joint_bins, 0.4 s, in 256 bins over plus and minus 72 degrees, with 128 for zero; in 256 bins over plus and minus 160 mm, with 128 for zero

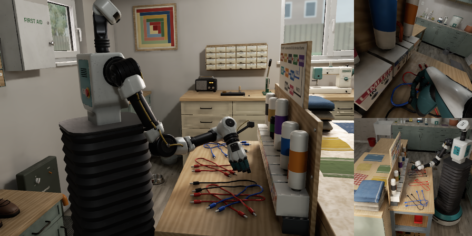R joints 14 15 82 -28 -102 129, 412 -470 81, 28 -25 -93, -65 -76 1, 0, tips 17 41 105, 20 52 108, 6 44 68, -10 41 60, -22 40 55. Torso joints 425. Base. Camera -472 -1286 593, 53 82 -22, 83 -55 -4

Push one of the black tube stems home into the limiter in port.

126 128 138 127 121 124 2 128 128 128 128 128 128 128 128 128 128 128 128 128 128 128 128 128 128 128
